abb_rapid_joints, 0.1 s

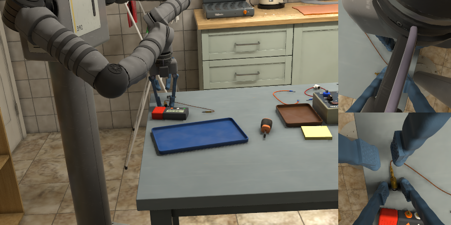R joints 58 14 -80 111 107 -127 19, 372 27 15, 0 0 -100, 89 45 0, 26. L joints 83 49 -107 142 -144 75 -163, 338 93 55, 17 -31 -93, -88 -47 0, 17. Camera 948 -1317 582, -36 85 -38, 93 36 -7
T_ROB_R: MoveAbsJ [58.4,14.5,-79.9,111.4,106.7,-126.9,19.4], vmax, fine, tool0;
T_ROB_R: g_MoveTo 25.6;
T_ROB_L: MoveAbsJ [83.0,49.2,-107.1,142.4,-144.5,74.6,-163.1], vmax, fine, tool0;
T_ROB_L: g_MoveTo 16.7;

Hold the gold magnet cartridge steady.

T_ROB_R: MoveAbsJ [58.1,14.5,-80.0,111.2,106.3,-126.8,19.1], vmax, fine, tool0;
T_ROB_R: g_MoveTo 15.7;
